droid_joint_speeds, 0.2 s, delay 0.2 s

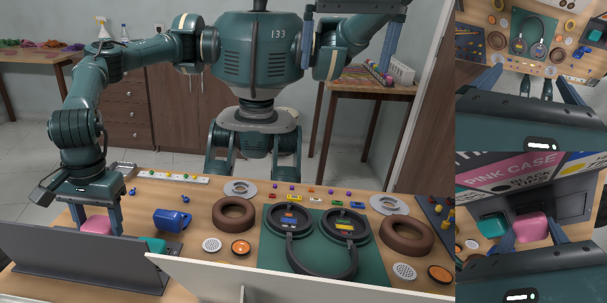R joints 90 24 -101 49 -82 82 -156, 619 -238 864, -1 0 -100, 0 -100 0, 61. L joints 136 26 -118 72 -50 99 -141, 494 175 1167, 0 0 -100, 0 -100 0, 110. Torso joints 341. Base. Camera 1017 75 1268, -87 -15 -47, -17 99 1

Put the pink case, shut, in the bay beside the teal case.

[0.00, 0.00, 0.00, 0.00, 0.00, 0.00, 0.00, 0.49, 0.00, 0.00, 0.00, 0.00, 0.00, 0.00, 0.00, 0.00, 0.000, 0.000, 0.000, 0.00]
